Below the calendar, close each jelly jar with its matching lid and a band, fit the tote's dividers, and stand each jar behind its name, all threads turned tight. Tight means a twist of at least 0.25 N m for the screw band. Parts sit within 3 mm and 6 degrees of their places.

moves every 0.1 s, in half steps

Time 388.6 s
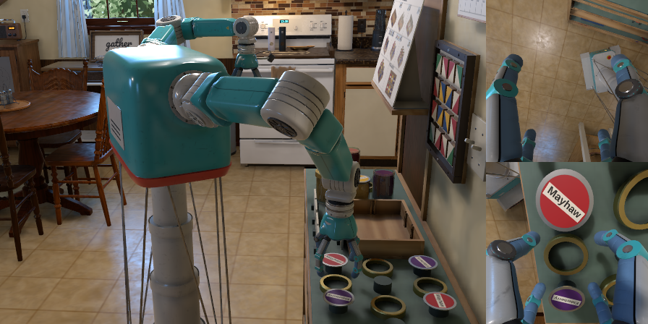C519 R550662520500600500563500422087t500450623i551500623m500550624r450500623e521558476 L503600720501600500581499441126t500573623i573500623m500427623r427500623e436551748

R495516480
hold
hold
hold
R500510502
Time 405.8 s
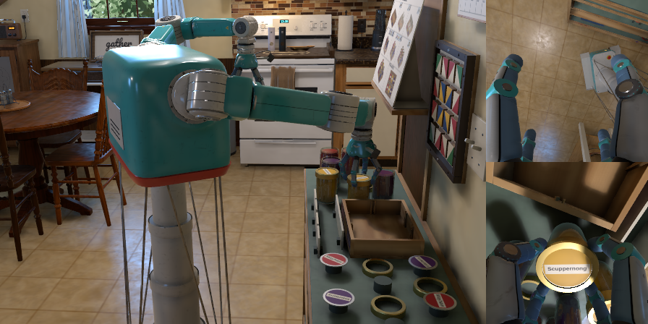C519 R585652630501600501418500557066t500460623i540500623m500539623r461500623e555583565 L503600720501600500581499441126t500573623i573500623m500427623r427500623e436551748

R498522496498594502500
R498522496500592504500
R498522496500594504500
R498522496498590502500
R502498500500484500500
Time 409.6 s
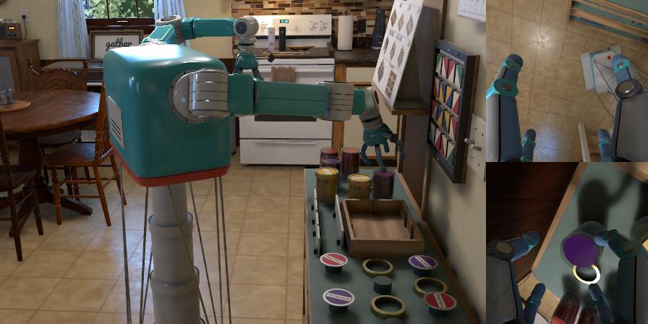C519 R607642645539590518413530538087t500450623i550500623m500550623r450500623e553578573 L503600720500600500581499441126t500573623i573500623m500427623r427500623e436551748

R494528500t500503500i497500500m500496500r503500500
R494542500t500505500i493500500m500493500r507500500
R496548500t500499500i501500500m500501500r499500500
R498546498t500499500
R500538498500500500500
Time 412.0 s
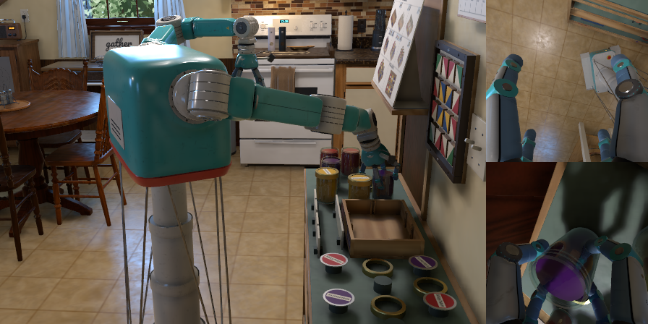C519 R607658645538591517412530538062t500462623i538500623m500538623r462500623e549588577 L503600720500600500581499441126t500573623i573500623m500427623r427500623e436551748

R497466482500502500500
R497450464500504500500
R490438450500504500500
R484432430500506500500
R479436417500510500500
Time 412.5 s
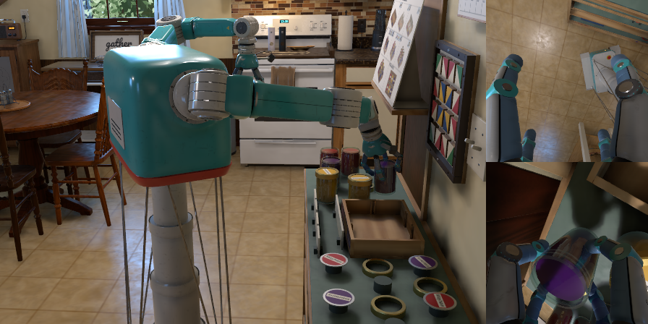C519 R605646634538591516414529541062t500463623i538500623m500538623r463500623e557579560 L503600720500600500581499441126t500573623i573500623m500427623r427500623e436551748

R475446405500512500500
R469456399500512502500
R465472395498512504500
R463484395498512502500
R461492395500514502500
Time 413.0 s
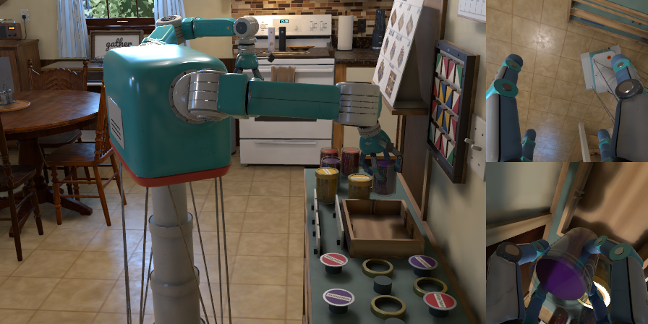C519 R597638607539591511419529550062t500463623i538500623m500538623r463500623e559571532 L503600720500600500581499441126t500573623i573500623m500427623r427500623e436551748

R459496395500514502500e481482411
R459496395498514502500e475478413
R459494395498514502500e469480415
R461492397500512502500e461480413
R461488397500512504500e455472417
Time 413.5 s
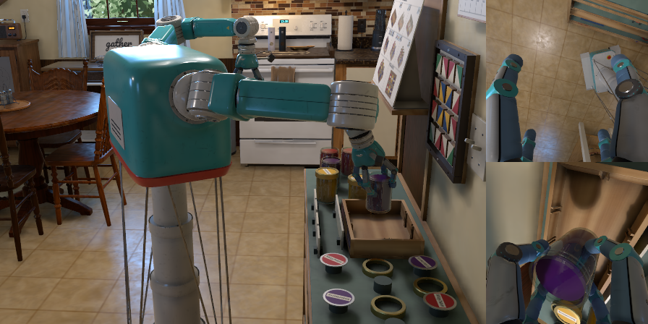C519 R586637578539592506425527561062t500463623i538500623m500538623r463500623e551566507 L503600720500600500581499441126t500573623i573500623m500427623r427500623e436551748

R459484397500514504500
R459482397500514502500
R459480399498512502500
R459478399498514502500
R459482397500514502500
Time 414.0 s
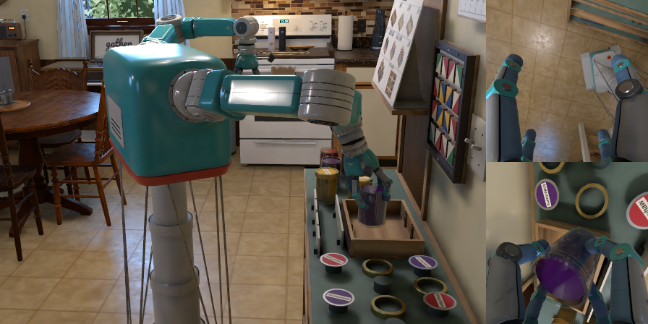C519 R575634550537593501433526570062t500463623i538500623m500538623r463500623e534556486 L503600720500600500581500441126t500573623i573500623m500427623r427500623e436550748

R457492399500512502500
R455510403500510502500
R453528409500510502500
R456550423500508502500
R458564437498506500500
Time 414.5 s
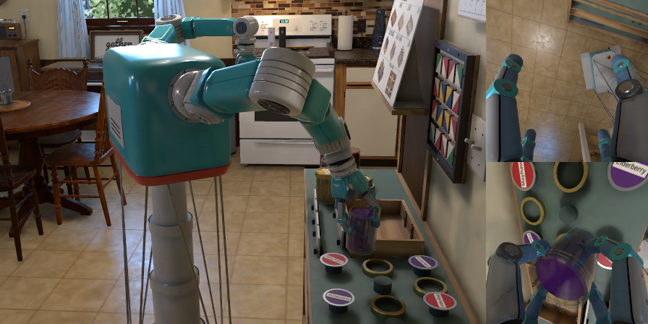C519 R563640525535594498440525576062t500463623i538500623m500538623r463500623e515548475 L503600720500600500581499441126t500573623i573500623m500427623r427500623e436550748

R467564455498504500500
R473556469
R481544481500502500500
R486530488
R492512494
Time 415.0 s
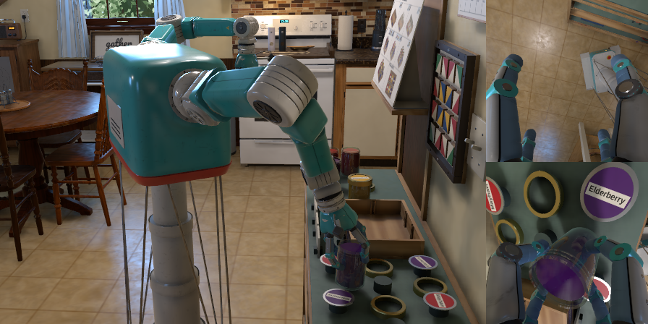C519 R557655517535594496441525577062t500463623i538500623m500538623r463500623e516552474 L503600720500600500581499441126t500573623i573500623m500427623r427500623e435550748

hold
hold
hold
R498496500500500498500
R498498500500500496500
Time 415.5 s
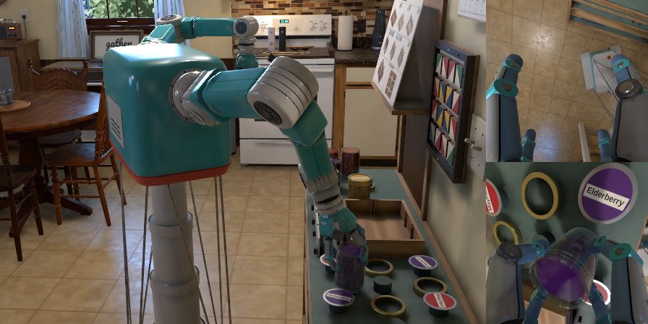C519 R557656516536593496441526577062t500463623i538500623m500538623r463500623e516552474 L503600720500600500581499441126t500573623i573500623m500427623r427500623e435550748

R498502500500500496500
R498504500
R498504500500500498500
R498502500
R498502500
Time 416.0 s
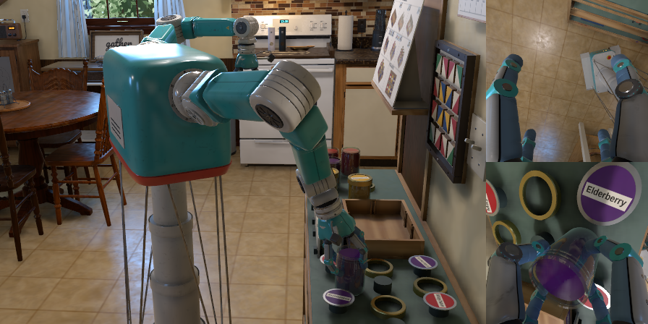C519 R557658516538593496442527577062t500463623i538500623m500538623r463500623e517554474 L503600720500600500581499441126t500573623i573500623m500427623r427500623e435550748

R498502500
R498504500
R500494500
hold
R500496500
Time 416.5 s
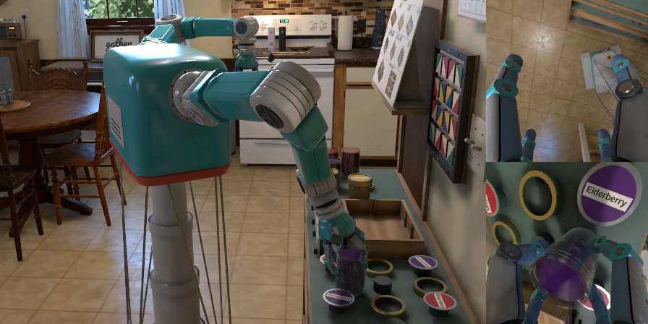C519 R557658516538593496442527577062t500463623i538500623m500538623r463500622e517554474 L503600720500600500581500441126t500573623i573500623m500427623r427500623e435550748

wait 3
R498498500t500513497i481500495m500481495r519500495
Rt500501500i498500500m500498500r502500500
Rt500499500i501500500m500501500r499500500
Rt500498500i502500500m500502500r498500500
R500498500t500497500i503500500m500503500r497500500
Rt500493500i506500500m500507500r493500500
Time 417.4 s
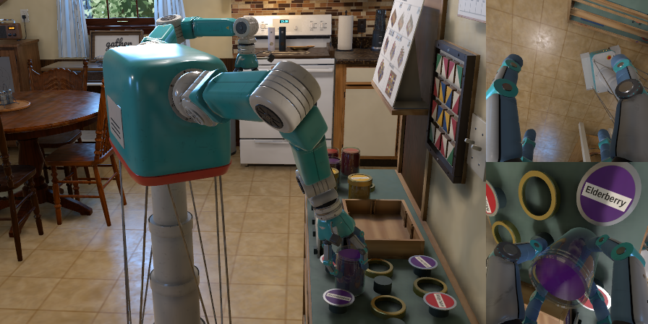C519 R557658516538593496442527577067t500459623i541500623m500540623r460500623e517554474 L503600720501600500581499441126t500573623i573500623m500427623r427500623e436550748

Rt500490500i510500500m500510500r490500500
Rt500492500i508500500m500508500
Rt500496500r495500500
hold
R500492500500500502500
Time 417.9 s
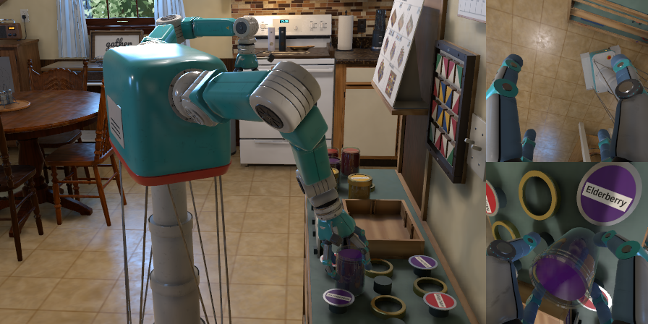C519 R557658516538593496442527577085t500450623i549500623m500549623r451500623e517554474 L503600720501600500581499441126t500573623i573500623m500427623r427500623e436550748

R500480500500500508500
R500466498501500516500
R500452498503500522500
R500446498505504526500
R496448492507514524500
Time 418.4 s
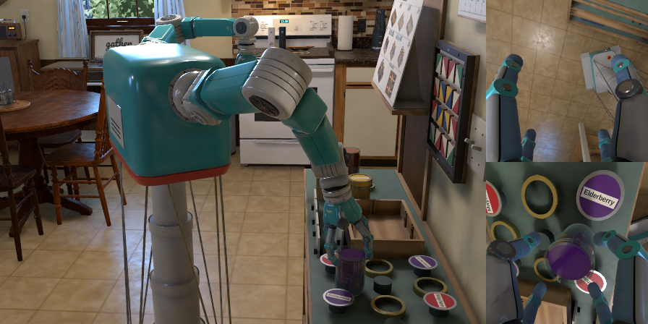C519 R557649516523597497440516578086t500450623i549500623m500549623r451500623e513548474 L503600720501600500581499441126t500573623i573500623m500427623r427500623e436550748

R489456478507522522500t500503500i497500500m500497500r503500500
R479464457507526520500t500507500i491500500m500491500r510500500
R472478443507528518500t500503500i497500500m500497500r503500500
R470498439505528516500
R474520447502522512500t500498500r497500500
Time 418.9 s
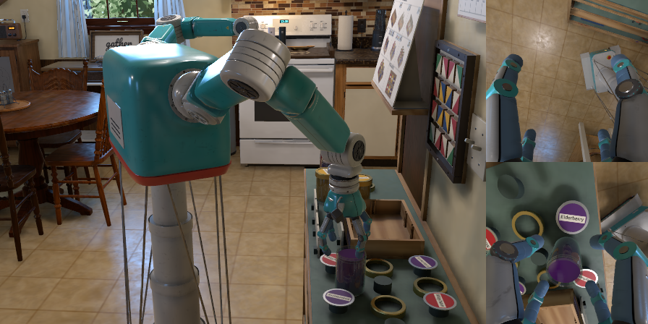C519 R551642505505600500458502591077t500455623i545500623m500545623r456500623e504540473 L503600720501600500581499441126t500573623i573500623m500427623r427500623e436550748

R481544459500516508500i502500500m500502500
R487558472500510506500
R494564484500506504500
R496558492
R498542498500502500500
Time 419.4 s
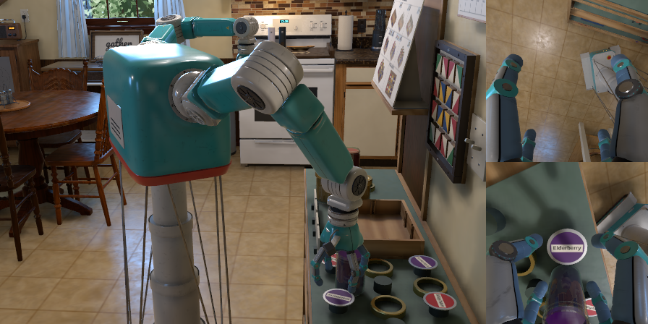C519 R548657498500600500467500594080t500453623i547500623m500546623r454500623e510546473 L503600720501600500581499441126t500573623i573500623m500427623r427500623e435550748

R498524500
hold
R498500500
hold
hold
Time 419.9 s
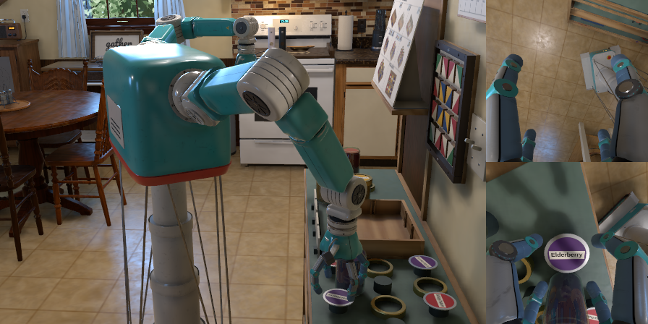C519 R547660498500600500467500594080t500453623i547500623m500546623r454500623e512548473 L503600720501600500581499441126t500573623i573500623m500427623r427500623e435550748

R500498500
hold
R500508500
R500518500t500503500i497500500m500497500r503500500
R498524498t500502500
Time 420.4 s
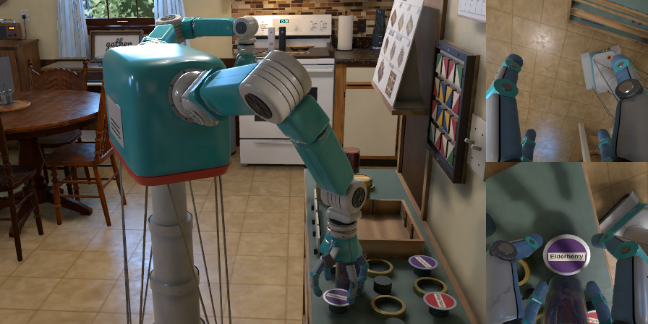C519 R548663498500600500467500594079t500454623i546500623m500546623r454500623e513550473 L503600720501600500581499441126t500573623i573500623m500427623r427500623e435550748

R500522498t500502500
R500516500t500502500i497500500m500497500r503500500
R500510500t500501500i499500500m500499500r501500500
hold
R498500498r499500500
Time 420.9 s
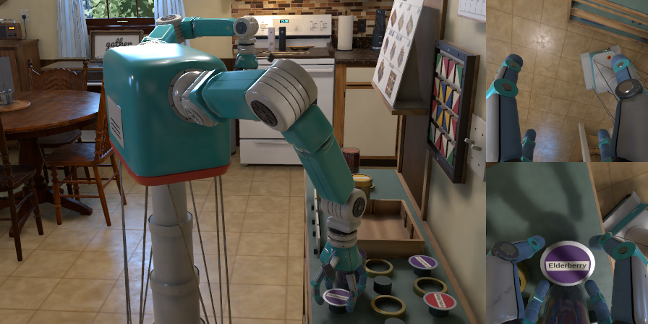C519 R548667498500600500467500594074t500456623i543500623m500543623r457500623e515553474 L503600720501600500581499441126t500573623i573500623m500427623r427500623e435550748

Rt500503500i497500500m500497500r503500500
Rt500505500i495500500m500495500r505500500
Rt500505500
Rt500505500i495500500m500495500r505500500
Rt500502500i497500500m500497500r503500500
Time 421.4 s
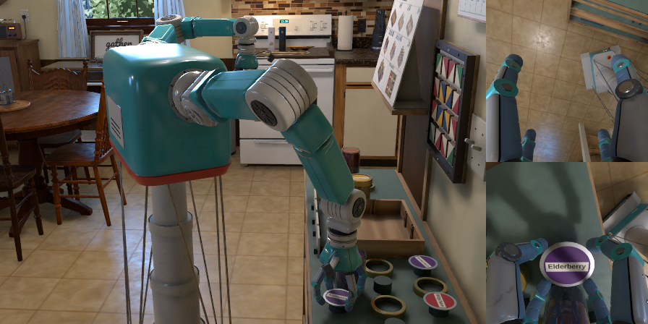C519 R548667498500600500467500594064t500461623i539500623m500539623r461500623e515553474 L503600720501600500581499441126t500573623i573500623m500427623r427500623e436550748

hold
Rt500501500
hold
hold
R500482500500498500500
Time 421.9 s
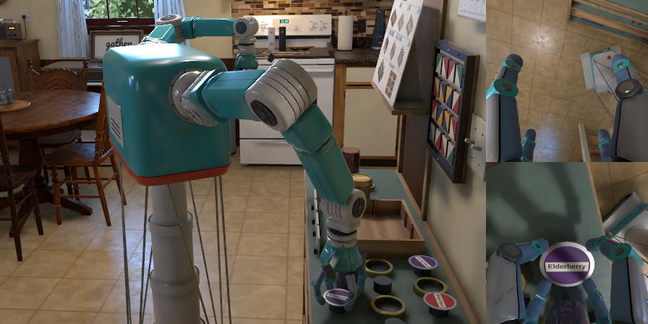C519 R548667498500600500467500594063t500462623i538500623m500538623r462500623e515553474 L503600720501600500581499441126t500573623i573500623m500427623r427500623e436550748

R500464500500496500500
R498444502500492500500
R498428502500484500500
R500412504500474500500
R500404508500464500500
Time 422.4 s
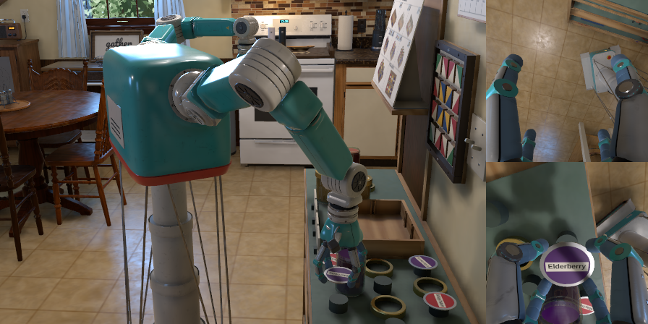C519 R548651498500600500456500590063t500462623i538500623m500538623r462500623e507543473 L503600720500600500581499441126t500573623i573500623m500427623r427500623e436550748

R500416512500454500500e456468497
R503440518500446500500
R505468524502438500500
R505490528502430500500
R507500532500420500500
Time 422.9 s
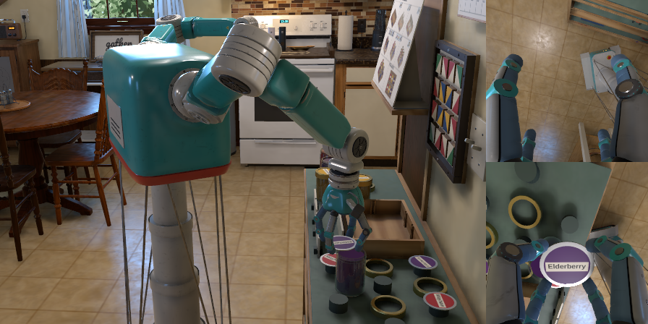C519 R549638504500600500416500554063t500462623i538500623m500538623r462500623e501539473 L503600720501600500581499441126t500573623i573500623m500427623r427500623e436550748

R507504536500412500500
R505504536500412500500
R505504534500418500500
R505502534500430500500
R505500532500444500500
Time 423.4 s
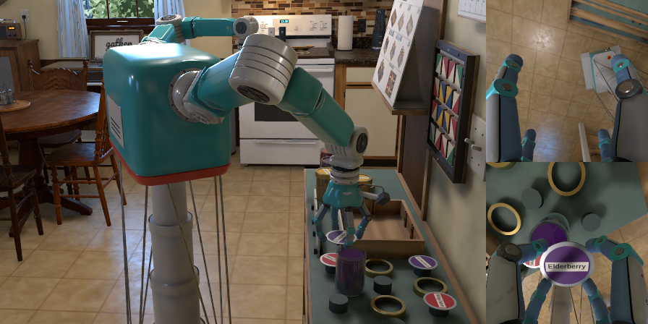C519 R551639513499600500402499480063t500462623i538500623m500538623r462500623e508543474 L503600720501600500581499441126t500573623i573500623m500427623r427500623e435550748

R503498530502460500500
R501498524502474500500
R500498512500486498500
R500498504
hold
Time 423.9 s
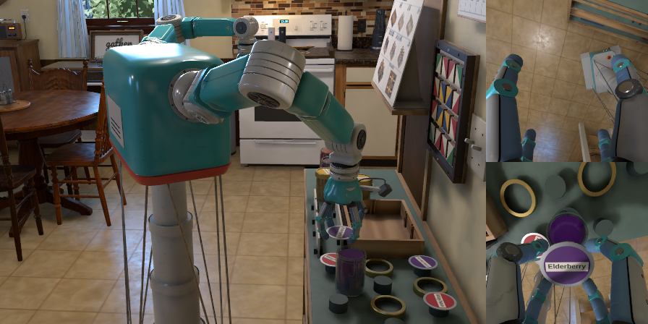C519 R552639518500600500409500458063t500462623i538500623m500538623r462500623e511545474 L503600720501600500581499441126t500573623i573500623m500427623r427500623e435550748

hold
R508506496
R518514491
R524524489
R524530489
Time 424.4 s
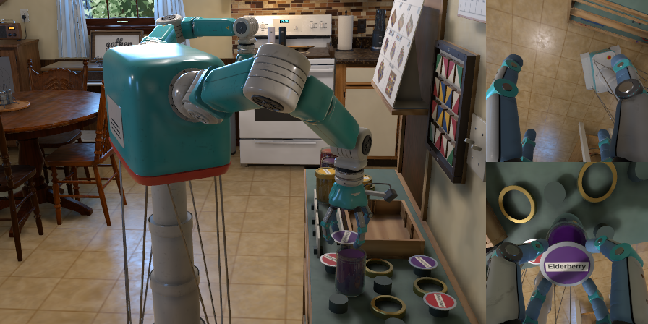C519 R555643517500600500409500459063t500462623i538500623m500538623r462500623e514547475 L503600720501600500581499441126t500573623i573500623m500427623r427500623e435550748

R516530494
R506528498
R500522498
R498514500
hold
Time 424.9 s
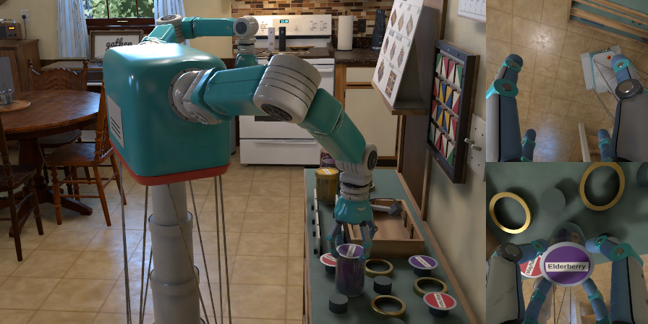C519 R557650516500600500409500459063t500462623i538500623m500538623r462500623e518551476 L503600720501600500581499441126t500573623i573500623m500427623r427500623e435550748

hold
R500498498
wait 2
Rt500501500i499500500m500499500r501500500
Rt500499500i501500500m500501500r499500500
Rt500497500i503500500m500502500r498500500
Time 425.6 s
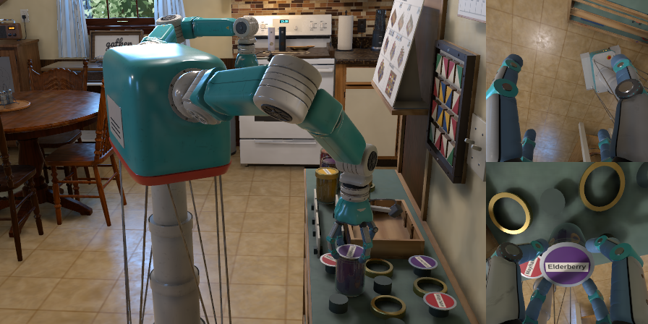C519 R557650516500600500409500459064t500461623i539500623m500539623r461500623e518551476 L503600720501600500581499441126t500573623i573500623m500427623r427500623e436550748

Rt500496500i504500500m500504500r496500500
Rt500495500i505500500m500505500r495500500
Rt500496500m500505500r495500500
Ri503500500
hold
hold
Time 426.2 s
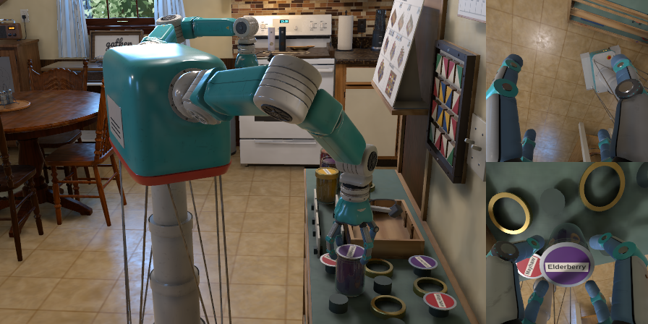C519 R557650516500600500409500459075t500456623i544500623m500544623r456500623e518551476 L503600720501600500581499441126t500573623i573500623m500427623r427500623e436550748

R498494500
R498482500500498500500
R500468498500492500500t500496500i504500500m500504500r496500500
R504456492500476500500t500494500i506500500m500506500r494500500
R511452484500458500500i506500500
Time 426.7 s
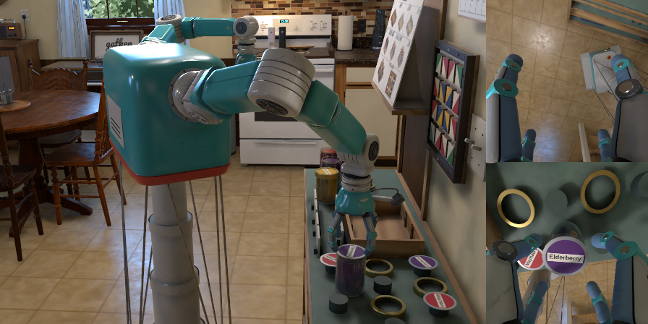C519 R558643515500600500415500447083t500452623i548500623m500548623r452500623e515548475 L503600720500600500581499441126t500573623i573500623m500427623r427500623e436550748

R523458471502444500500
R531472459502436500500r498500500
R538492451500430500500t500499500
R540512447500428500500
R538534449500428498500
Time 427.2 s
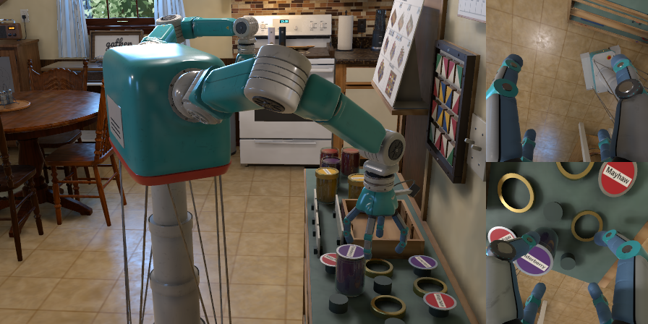C519 R567641503499600500462500408087t500449623i550500623m500550623r450500623e514547475 L503600720501600500581499441126t500573623i573500623m500427623r427500623e435550748

R535552453500430498500
R527566463500432500500
R517572473500436498500
R510566486500444498500e530534511
R504554492500454498500
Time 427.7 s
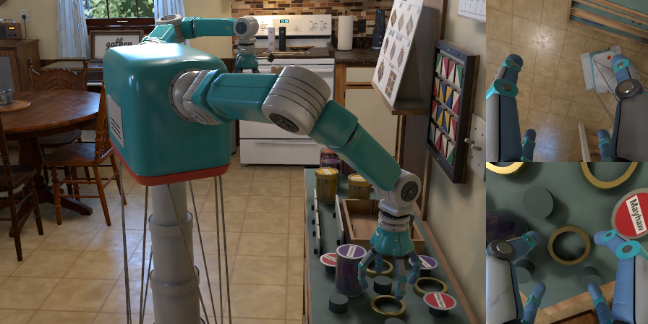C519 R573659495500600500519500402087t500449623i551500623m500550623r449500623e521556477 L503600720501600500581499441126t500573623i573500623m500427623r427500623e435550748

R504540498500466498500
R498528498500478500500
R498512498500488500500
R498502500
hold
hold
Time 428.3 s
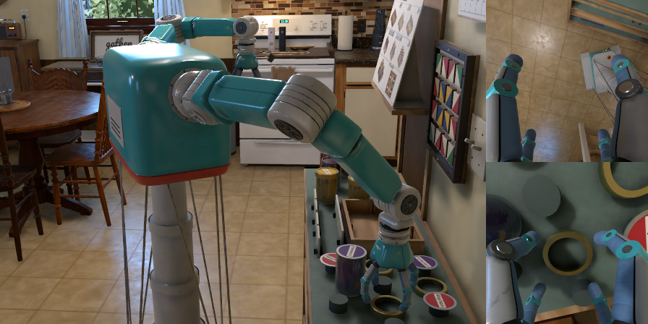C519 R573665495500600500533500406087t500449623i551500623m500550623r449500623e524560478 L503600720501600500581499441126t500573623i573500623m500427623r427500623e435550748

hold
R500510498
R502522498t500504500i496500500m500497500r504500500
R502526498i495500500m500495500r505500500
R500524500t500503500i497500500m500497500r503500500
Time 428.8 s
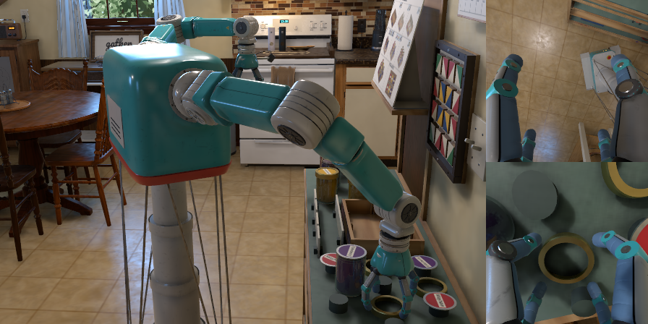C519 R574669495500600500533500406082t500452623i547500623m500547623r453500623e526563479 L503600720501600500581499441126t500573623i573500623m500427623r427500623e436550748

R498518500t500503500i495500500m500495500r505500500
R498512500t500508499i489500499m500489499r512500499
Rt500501500i497500500m500498500r503500500
Rt500498500i503500500m500503500r497500500
Rt500501500i499500500m500499500r501500500
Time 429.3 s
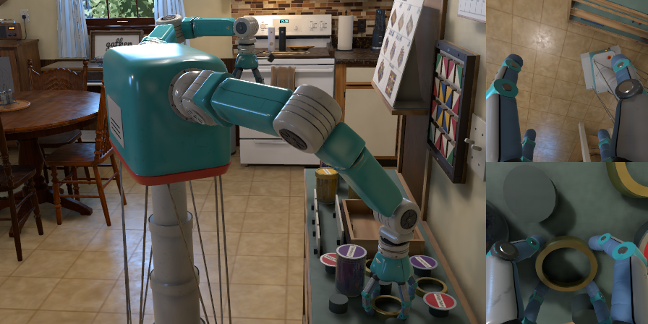C519 R573672495500600500533500406076t500455623i544500623m500544623r456500623e527565479 L503600720501600500581499441126t500573623i573500623m500427623r427500623e436550748

Rt500507499i491500499m500490499r509500499
Rt500513498i483500497m500482497r518500497
Rt500501500i500500501m500495500r500500501
Rt500503500i494500500m500495500r505500500
Rt500508499i487500498m500489498r512500498
Rt500513498i481500496m500482496r519500496
hold
Rr518500496
Ri482500496
hold
R500496500
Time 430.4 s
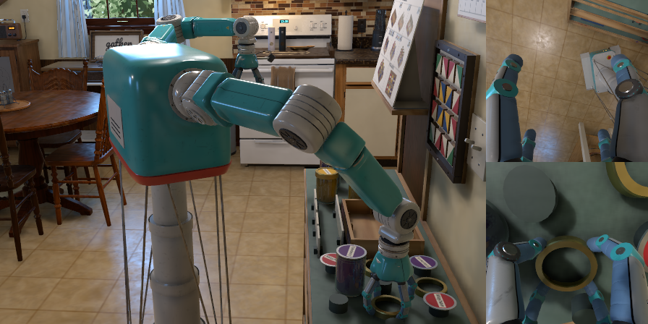C519 R573672495500600500533500406067t500459623i540500623m500539623r460500623e527565479 L503600720501600500581499441126t500573623i573500623m500427623r427500623e436550748

R506484500500492500500
R514468500500482500500
R522452501500466500500
R528440505500450500500
R526428513500436498500
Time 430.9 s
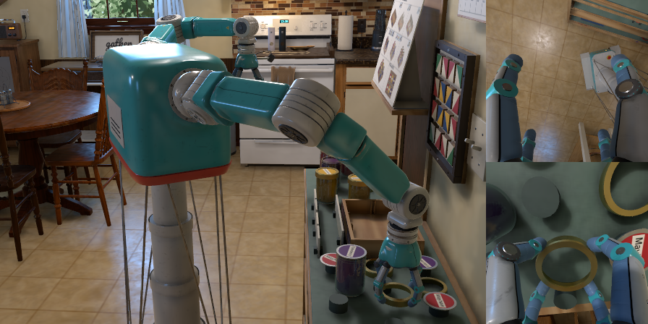C519 R578663495500600500556500417067t500459623i540500623m500539623r460500623e526561479 L503600720501600500581499441126t500573623i573500623m500427623r427500623e436550748

R517420521500424498500
R497420532500416500500
R479426541500414500500
R457438543500414500500
R443450544500418500500
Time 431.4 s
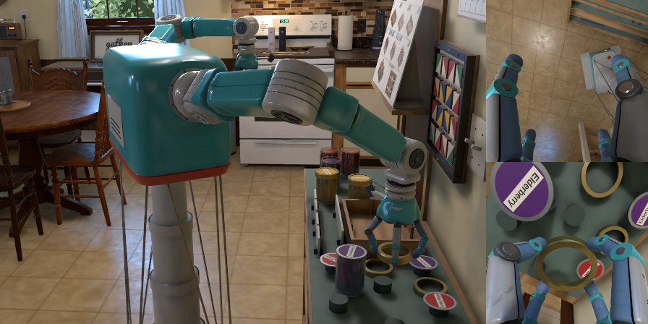C519 R576643504500600500598500479067t500459623i540500623m500539623r460500623e520552477 L503600720500600500581500441126t500573623i573500623m500427623r427500623e436550748

R441464540500428500500
R445476532500442500500
R459490521500460502500
R474500513500474502500
R488502506
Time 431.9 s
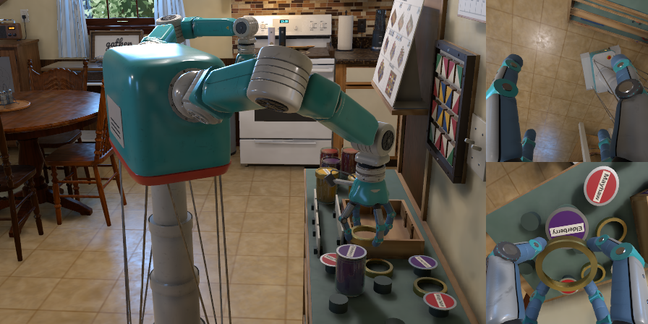C519 R564638512500600499596500528067t500459623i540500623m500539623r460500623e514547475 L503600720500600500581499441126t500573623i573500623m500427623r427500623e436550748

R496500502502498500500
hold
R498498498500500500500
R498498500
R490504504
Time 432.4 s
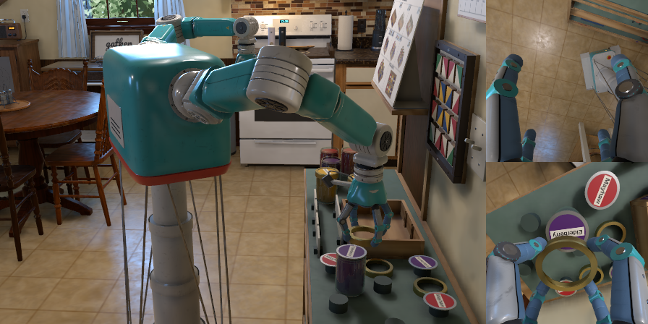C519 R563639513500600500596500529067t500459623i540500623m500539623r460500623e514547475 L503600720501600500581499441126t500573623i573500623m500427623r427500623e436550748

R482510509
R476514511
R476518513
R482522511
R488524506
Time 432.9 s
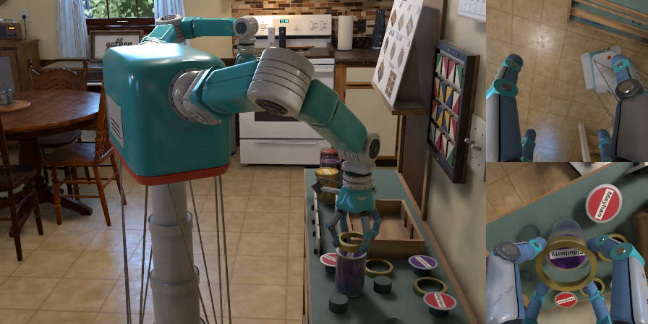C519 R558644516500600500596500529067t500459623i540500623m500539623r460500623e515548475 L503600720501600500581499441126t500573623i573500623m500427623r427500623e435550748

R494520502
R496514500
R498506500
hold
hold
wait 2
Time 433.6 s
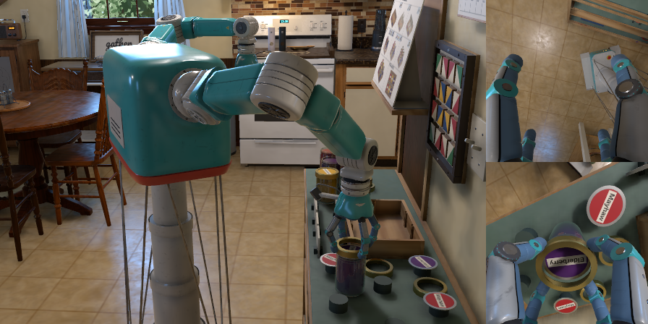C519 R557647516500600500596500529067t500459623i540500623m500539623r460500623e516550475 L503600720501600500581499441126t500573623i573500623m500427623r427500623e435550748

R498502498
R498510498
R500514500500522500500
R500510500500560500500
R500506500500584500500
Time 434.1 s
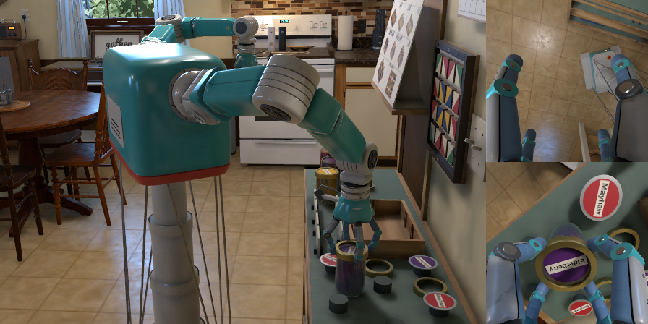C519 R557649516500600500600500500067t500459623i540500623m500539623r460500623e517551475 L503600720501600500581499441126t500573623i573500623m500427623r427500623e436550748

R500504500500594500500
R500504500500596500500
R500504500500596500500
R500502500500594500500
R500502500500594500500
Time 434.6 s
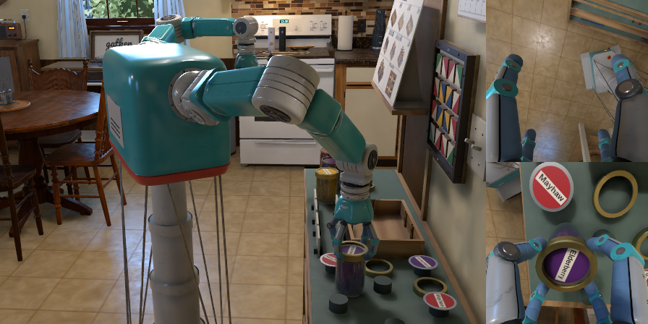C519 R557650516500600500564500423067t500459623i540500623m500539623r460500623e517551475 L503600720501600500581499441126t500573623i573500623m500427623r427500623e436550748

R500502500500596500500
R500502500500596500500
R500504500500596500500
R500504500500596500500
R500502500500596500500
